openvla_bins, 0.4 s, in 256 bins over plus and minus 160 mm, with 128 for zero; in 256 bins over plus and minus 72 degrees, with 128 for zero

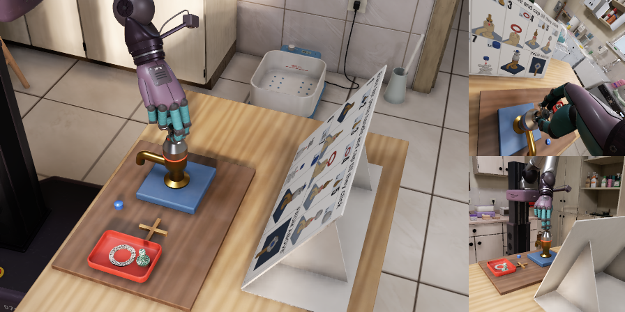R -117 -53 1189, 0 76 65, 48 57 -67, 26, tips 15 27 124, 23 67 125, 6 69 125, -10 43 57, -22 42 51. Camera 946, 2 -73 -68

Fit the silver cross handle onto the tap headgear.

129 128 128 128 128 128 91 128 123 128 128 132 128 128 133 128 128 128 128 128 128 128
